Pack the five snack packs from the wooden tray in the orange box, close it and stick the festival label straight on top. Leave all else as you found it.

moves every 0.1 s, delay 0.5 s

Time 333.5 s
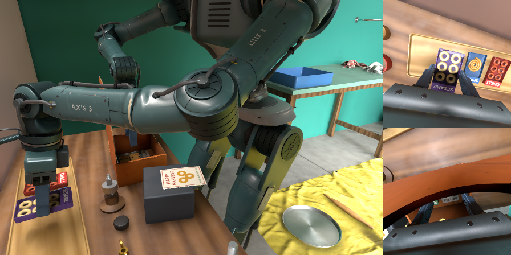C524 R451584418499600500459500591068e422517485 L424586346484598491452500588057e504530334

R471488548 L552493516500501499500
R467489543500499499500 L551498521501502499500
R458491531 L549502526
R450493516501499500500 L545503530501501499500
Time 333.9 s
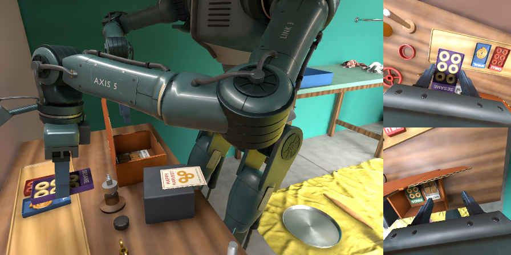C524 R442574436499600500459500591068e424507505 L441571341484598492453500588057e517526321

R445496498 L535505539500501499500
R446499482500499500500e479501474 L524507546500501499500e491514511
R453503469 L508509551
R461506460500499501500 L494510551500501500500
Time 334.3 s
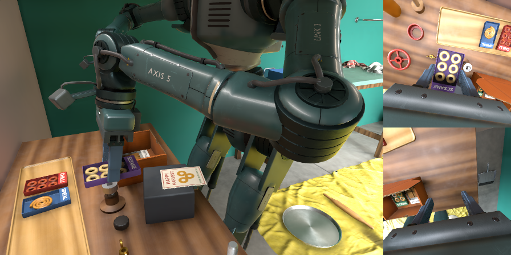C524 R429569456500600499458500591068e435498527 L462568348484598492456500590057e532527315

R474510452 L484510551e457513529
R485513447 L479510549501501500500e455505529
R495515444 L476510548501501500500e458505532
R500515443 L476511548500501500500e463508538
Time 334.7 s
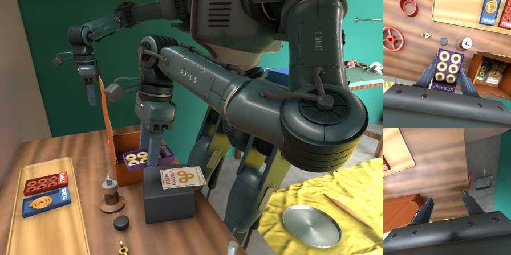C524 R407568453500600500457500590068e432497525 L475570365484598492457500590057e536532317

R502515443500499501500 L477510548500501500500e467507541
R502515443 L478509546
R503516444 L482507536501501501500
R503515444 L488505524
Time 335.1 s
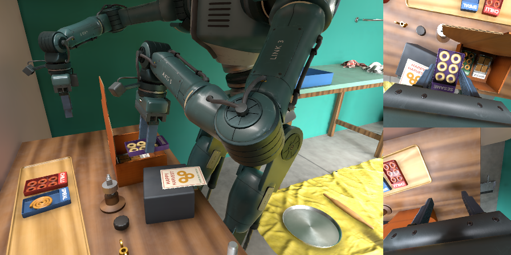C524 R397572433500600500456500590068e422501505 L468575387484598493458500591057e519537328

R502515444 L494503513500501500500
R502516448 L497501506
R501519464
R500520481
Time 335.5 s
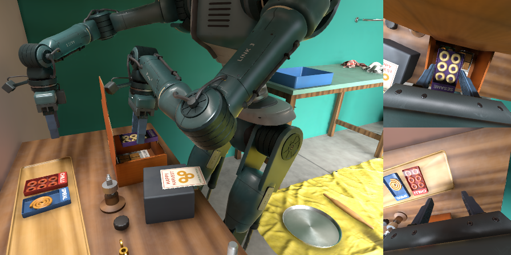C524 R397578409499600501456499590068e419506482 L458579406485599493459500591057e505540345

R499514494
R500507498
hold
R500501499500499500500
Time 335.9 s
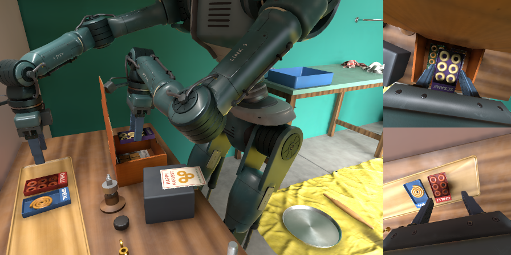C524 R398585387499600501455499590068e423511457 L456580411485599493460500591057e501541352

R500500500
hold
R500501500 L500501500
R502510500 L498509499
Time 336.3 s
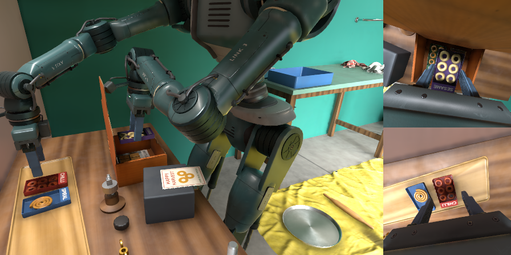C524 R398590384499600500456499590068e426514450 L456580411484599493460500591057e501541352

R504519499 L496519497
R503523499 L496529497
R502521499 L497533498
R501518500 L498530499
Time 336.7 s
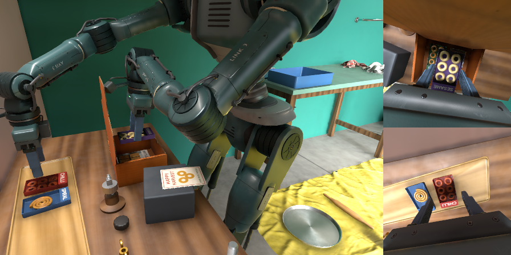C524 R398590384499600500455499589068e426514450 L456580411484599493460500591057e501541352

R501515500 L499523500
R500509501 L499517500e502502500
L500513500
L500508500
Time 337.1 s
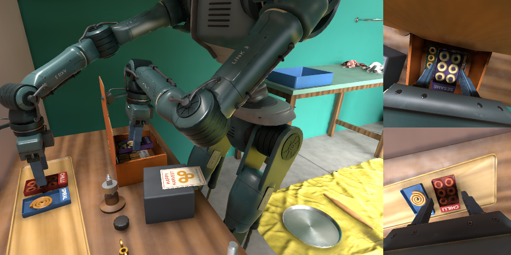C524 R399598383499600500455499589068e428517448 L455589410485599493460500591057e503542352

hold
hold
R500500500500500500497 L500499500500500500507
hold
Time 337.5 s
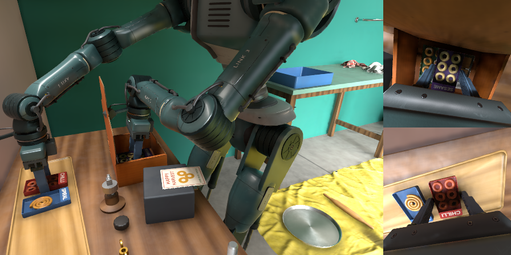C524 R400603383499600500455499589068e431520446 L454599410485599493459500591057e505545353

L500500500
R500500500500500500497
hold
R500500500500500500497
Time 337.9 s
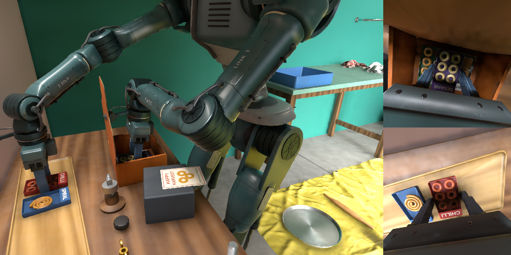C524 R400603383499600500455499589068e431520446 L454600410484599493459500591058e505545353

hold
R500500500500500500497
hold
hold
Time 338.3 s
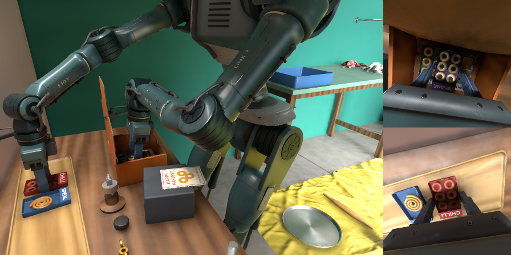C524 R400603383499600500455499589062e431520446 L454600410484599493459500591064e505545353

R500500500500500500497
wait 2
R500486500 L500486500
R500472503 L501471500500500500504
R498462514 L501457497
R498462527 L503453492500499500500
R497468541 L509460477e501487477
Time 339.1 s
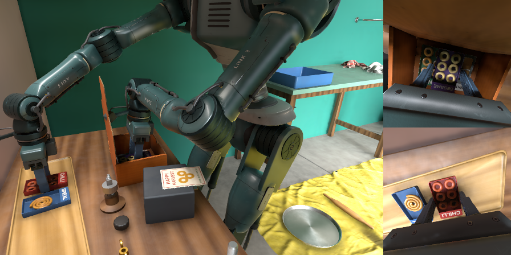C524 R400603383499600500455499589057e431520446 L454600410484599493459500591064e505545353

R497477549500501499500 L516473461500498500500
R496483553 L519484451
R496484554 L520489449500498499500
R496484554 L520491448
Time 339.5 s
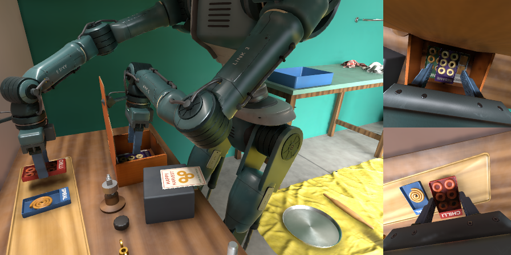C524 R399591387499600500455499589057e426515452 L454587409484599493459500591068e504543351

R497484553500501500500 L521491448500498499500
R497484553 L520491448e539482463
R497484553 L517491448500498500500
R498484553 L507491447500498500500
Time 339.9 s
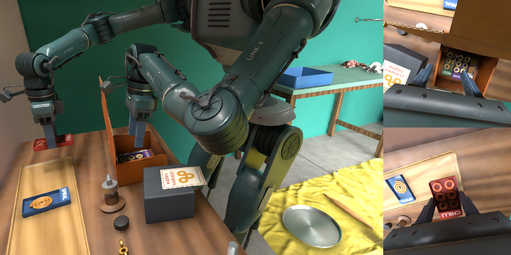C524 R398582407499600500455500590057e419509475 L461576393484598493458499591068e508539338

R502485553 L496492448500498499500
R512487551501501499500 L478494454499498499500
R523490547 L463497462499498500500
R535494539 L453500473499498500500
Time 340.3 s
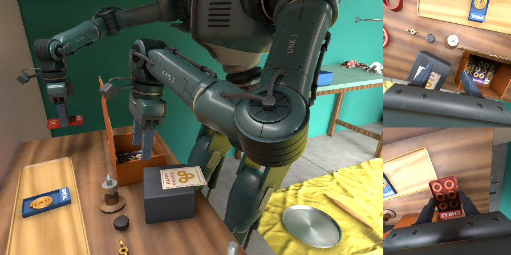C524 R396575430498600500456500590057e420504497 L469572371484599493455500590068e524534322

R544497531500501500500 L448503482
R550500519 L446507495500499501500
R552503508 L446512505500498501500
R549506490 L448516516e455501528
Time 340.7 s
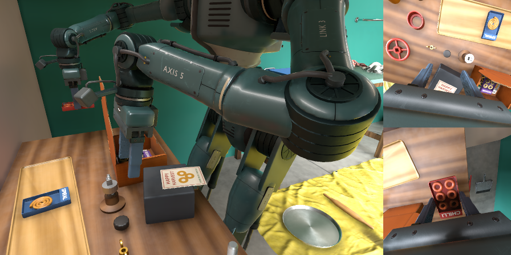C524 R400569452499600500457500590057e428498517 L465569351485599492453500588068e535526313

R543508474 L452519524499499500500e457501532
R536510461e472513466 L455521530e459502537
R529510455500501499500e467515455 L456521532499499501500e461501541
R525510451 L457522532
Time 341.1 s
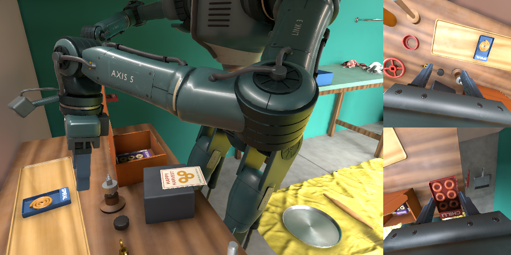C524 R418568463498600500458500591057e439495532 L443571345485599492451499587068e522525318

R524510451 L461522530
R525510451500500500500 L473522522
R525510451 L486520512
R525510451 L495515505
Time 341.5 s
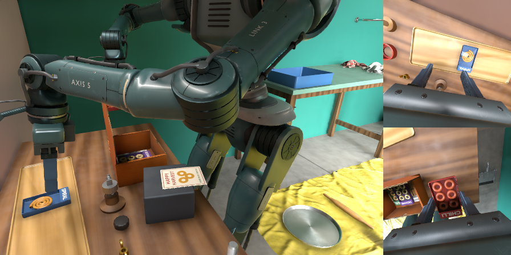C524 R435572451499600500458499591057e434499527 L424579354486599492450500586068e504526331

R523509453 L498507502
R518507463 L499502501
R512505475
R507503487
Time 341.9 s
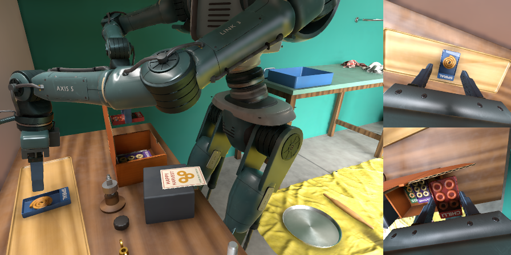C524 R446576431499600500459499591057e423507504 L410588364486599491449500586068e490525349

R503501494
hold
hold
R500500500
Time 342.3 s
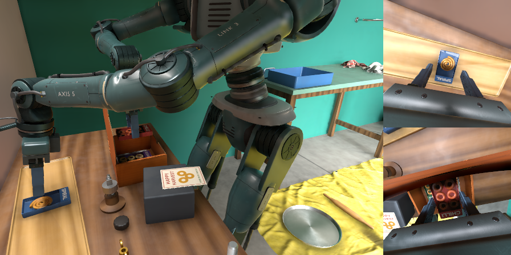C524 R454579413499600500459499591057e421514481 L409591365486599491449500586068e489526352

R500500500500501500500
hold
R500500500500500500500
R500502500 L500502500
R498512499500500500500 L501510501
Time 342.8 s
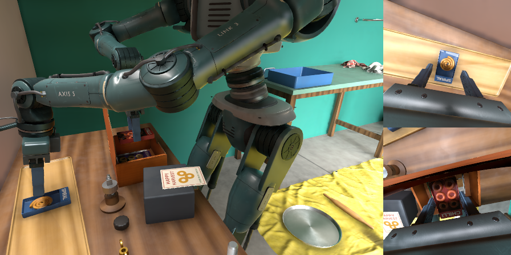C524 R456580411499600500459500591057e421516477 L409591365485599491449500586068e489526352

R495524498500501500500 L502519502
R494530497 L502522502
R495529498 L501521502
R496524499 L500517501
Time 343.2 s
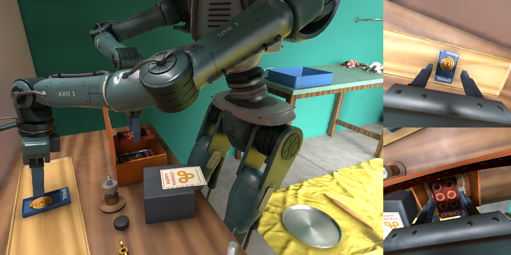C524 R456580411499600500459500591057e421516477 L409591365485599491449500586068e489526352

R498519500 L500515500
R500510500 L500509500
R500503500
hold
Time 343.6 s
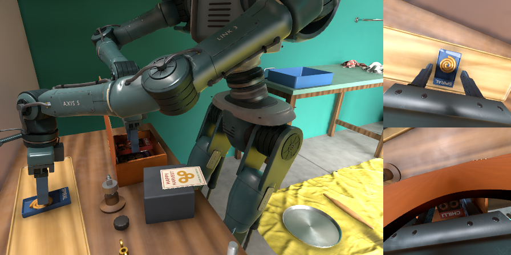C524 R454590410499600500460500592057e423519477 L410598366486599491449500586068e490528354

R500500500500500500507 L500500500500500500497
hold
hold
L500499500500500500497
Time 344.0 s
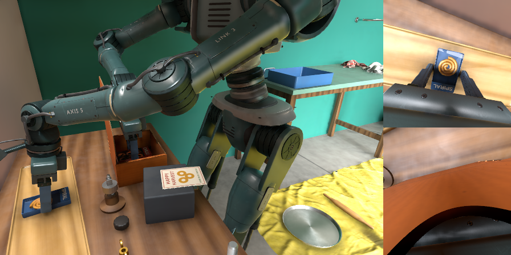C524 R453596410499600500460500592057e424523476 L410603366486599491449500586068e489530358

hold
L500500499500500500497
hold
L500500500500500500497
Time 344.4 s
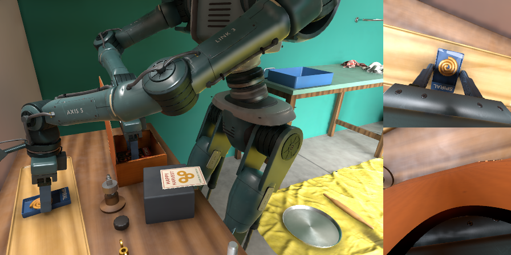C524 R453596410499600500460500592064e424523476 L410603366486599491449500586065e489530358

hold
hold
L500500500500500500497
hold
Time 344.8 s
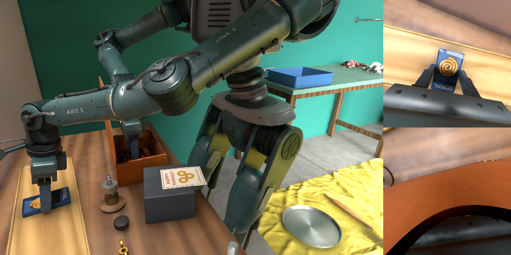C524 R453596410499600500460500592064e424523476 L410603366486599491449500586059e489530358

hold
R502487501 L500487500
R504472502500500500497 L502473499
R505458504500502500500 L509461492e509492468
R505455508500506499500 L518459484e516492460
R503465514499511497497 L526463476500501500500e523494456
R500479519498515495500 L533470471
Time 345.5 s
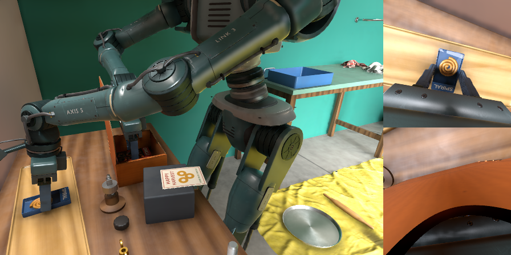C524 R453596410499600500460500592064e424523476 L410603366486599491449500586057e489530358

R498488520498518495497 L537475469500501499500
R498490520499518495500 L538476469501502499500
R498491520498518495497 L542478473
R498491520498518495500 L546480479500502499500
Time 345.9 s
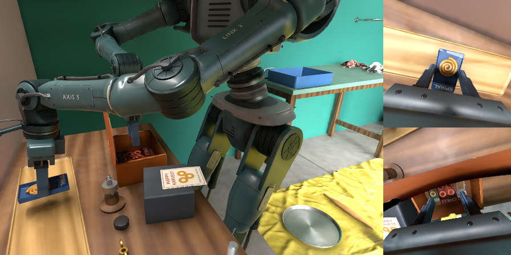C524 R455581412500600500463500593061e421516478 L414589363485598491449500586057e493527346

R497491520498518495497 L550484489500502499500
R497490519498518495500 L552488498e540496476
R496490519498518495497 L553493507501501499500
R495490519498517495500 L553496515501502499500
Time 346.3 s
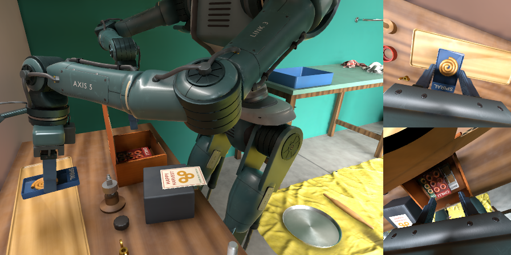C524 R454574420506600496487505599055e422513491 L428577350484598491451500587057e507526329

R493490519498517495497 L551499523
R491489519498518495500 L546502530500502499500
R488489519498518495497 L536505539500502499500
R485488519498518495500 L524507546500502499500
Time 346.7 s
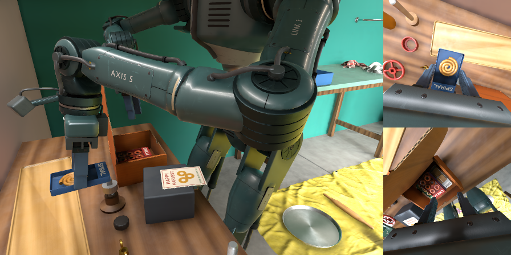C524 R453570428511599490514508599049e425511505 L448569345484598492453500588057e523525317

R483488519498518495497 L508508551
R481488519498518495500 L495510552500501500500
R478488519499517495497 L484510551500502500500e459517531
R475487518498517495500 L479510550e459514534
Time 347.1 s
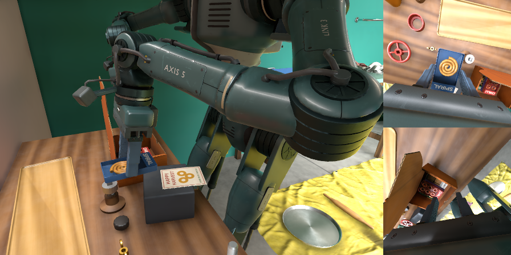C524 R451566436515597483539509592043e430506519 L469568353484598492455500589057e536526313

R474486518498518495497 L476510548e461512537
R473486518498518495500 L477511548501501500500e465511539
R472486518498518495500 L477510548e468508540
R473487518498517495500 L478509545500501501500e472505539
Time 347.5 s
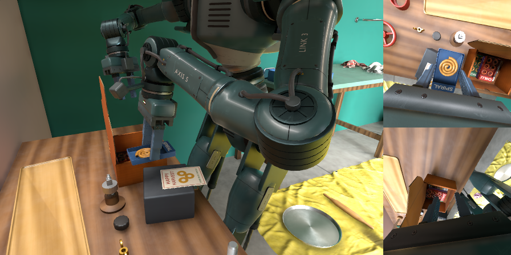C524 R444560444517596476562508578037e439499532 L474572374484598492457500590057e528534321

R478489515499514496500 L482507536
R485492510499509498500 L488505525
R492496504499505499500 L493503513
L497501506
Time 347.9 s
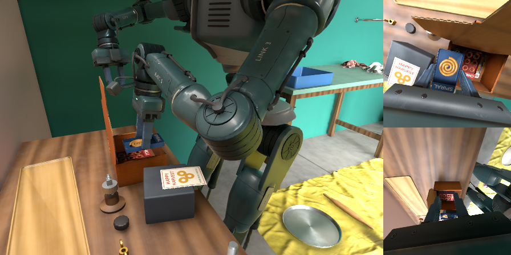C524 R433555452517593469581505559031e447493540 L464576394485599493459500591057e511539336

R500500500
hold
hold
L495510498
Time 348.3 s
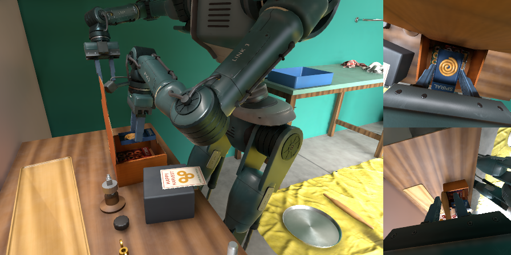C524 R424550458516592463591501541031e452490543 L457580410484598493459501591057e502541350

L491519497
L492523497
L495522499
L498520499
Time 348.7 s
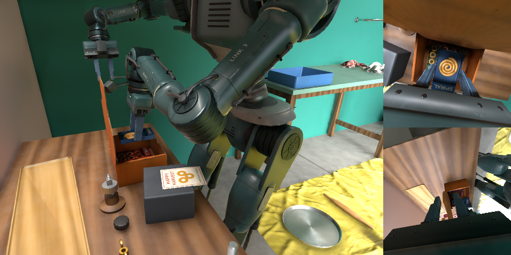C524 R423550458516591462592501540031e452490544 L456580411484598493459500591057e501541352

L499516500500500500507
L500509500
hold
hold
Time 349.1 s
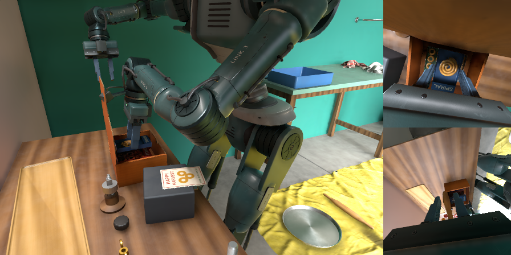C524 R423550458515591462592501540031e452490544 L453587410484599493459500591057e502542352

hold
hold
R500502490500499500497 L502486500
R500504478500499500496 L504472500500501500496
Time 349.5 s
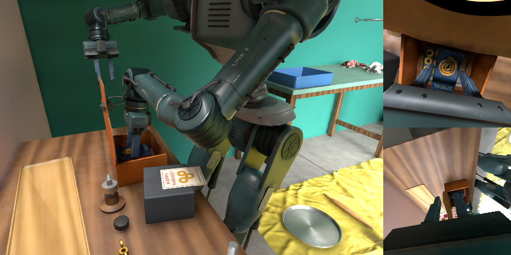C524 R423550458515591462592501540031e452490544 L453593410484599493459500591064e504544353

R499506466501499500500 L506463497500505500500e493487490
R499507461500499500500 L508464493500510500494e494485484
R500506466500498501500 L509473489500515500500
R500504476 L509485487500518500495
R500501488 L509490485500520500500
R500500496 L510492485500520500495
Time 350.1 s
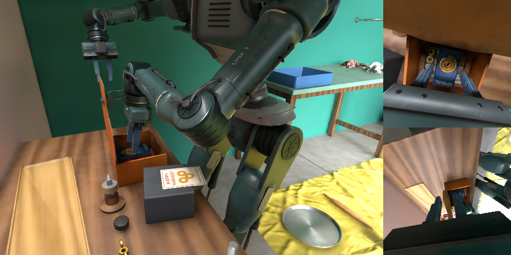C524 R423550454516591463591501541027e449491541 L454587411484599493460500592061e503543352

L509491485500519500500
L509491486500519500495
L509491486500519500500
L510491485500519500495
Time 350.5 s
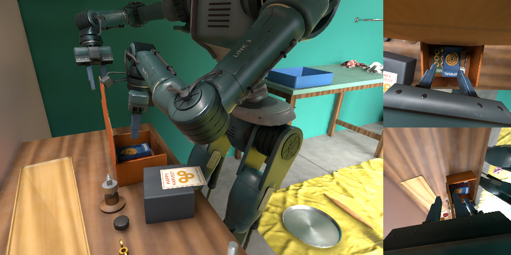C524 R423553440516592464590501543027e438497532 L457576406482598497479500598050e502537344

L509491485500519500500
L507490485501519500496
L504490485501519500500
L502489484500519500500
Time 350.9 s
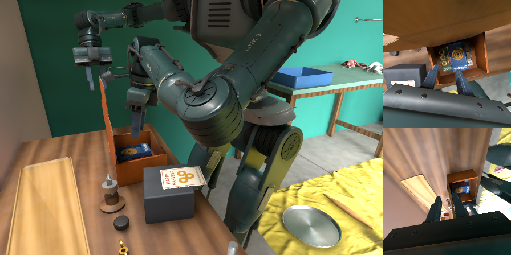C524 R423553439516592463590501543027e438498531 L461572400481598502507500600040e506533335

L499488484500519500500
L496487484500519500496
L493487483500519500500
L491486483500520500500
